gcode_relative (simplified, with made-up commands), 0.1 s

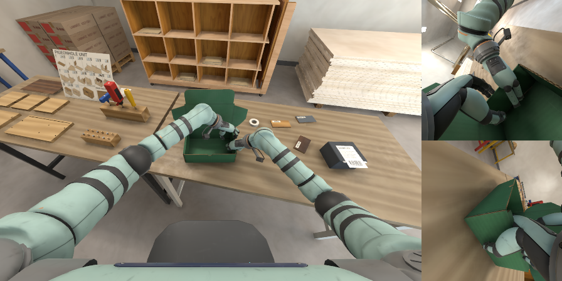R 503 -116 21, 40 -4 -92, 9 100 -1, 5, tips 14 34 104, 16 50 104, 4 52 104. L 526 -86 84, 12 -12 -99, -5 99 -12, 42, tips 12 -14 105, 17 -68 104, 3 -70 106. Base. Head 0 49. Camera 88 -1 609, 62 0 -78, 0 -100 0

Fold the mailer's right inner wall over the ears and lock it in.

T1 G91 G1 X-0.1 Y-0.3 Z-0.1 A0.0 B0.0 C0.0 S0.0
T1 M100 (thumb) 0.0 -1.2 0.2
T1 M100 (middle) 0.0 1.6 0.3
T2 G91 G1 X-0.3 Y-0.2 Z-0.6 A0.0 B0.0 C0.0 S26.1
T2 M100 (middle) 1.0 2.5 -0.7
